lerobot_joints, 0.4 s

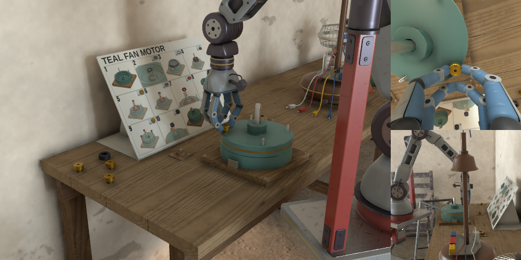R joints -35 19 118 0 43 -76, 689 267 108, 0 0 -100, -37 93 0, 17, tips 18 -17 146, 18 16 146, -18 6 142, -18 -4 142. Torso joints 298. Base. Camera -348 608 530, 90 -23 -38, -25 -97 0
{"j1.pos": -35.5, "j2.pos": 18.8, "j3.pos": 118.3, "j4.pos": -0.1, "j5.pos": 42.7, "j6.pos": -75.9, "grip.pos": 13, "thumb_x.pos": 18.2, "thumb_y.pos": -16.8, "thumb_z.pos": 146.0, "index_x.pos": 18.4, "index_y.pos": 16.0, "index_z.pos": 146.0, "middle_x.pos": -18.4, "middle_y.pos": 5.9, "middle_z.pos": 141.8, "ring_x.pos": -18.4, "ring_y.pos": -4.4, "ring_z.pos": 141.9, "t1.pos": 297.9, "forward.pos": 0.0, "left.pos": 0.0, "turn_left.pos": 0.0}

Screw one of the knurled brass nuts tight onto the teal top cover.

{"j1.pos": -33.8, "j2.pos": 17.6, "j3.pos": 120.2, "j4.pos": 0.1, "j5.pos": 42.0, "j6.pos": -21.7, "grip.pos": 2, "thumb_x.pos": 18.1, "thumb_y.pos": 5.7, "thumb_z.pos": 135.6, "index_x.pos": 18.4, "index_y.pos": -14.0, "index_z.pos": 130.5, "middle_x.pos": -18.4, "middle_y.pos": -12.0, "middle_z.pos": 132.3, "ring_x.pos": -18.4, "ring_y.pos": 13.1, "ring_z.pos": 131.5, "t1.pos": 297.9, "forward.pos": 0.0, "left.pos": 0.0, "turn_left.pos": 0.0}
